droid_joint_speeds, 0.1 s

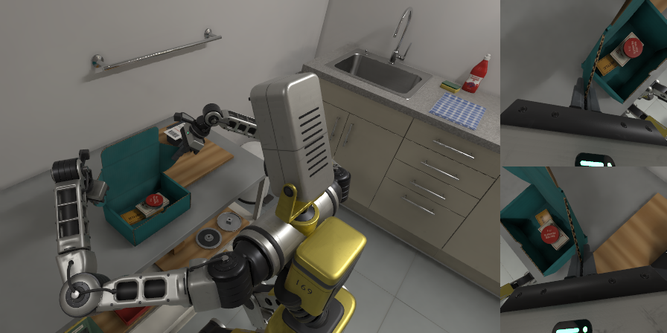R joints 78 31 -63 87 -100 73 -9, 568 -57 914, 34 48 -81, 86 -50 6, 2. L joints 70 47 -47 85 -99 91 -26, 555 253 915, 30 -34 -89, -82 -57 -6, 2. Torso joints 286. Base. Camera -185 549 1676, 45 -64 -63, -75 -65 13

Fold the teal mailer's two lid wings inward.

[-0.01, 0.04, -0.14, 0.53, -0.66, -0.02, 1.27, 1.00, -0.15, 0.14, 0.00, 0.59, -0.32, -0.17, 1.08, 1.00, 0.000, 0.000, 0.000, 0.00]
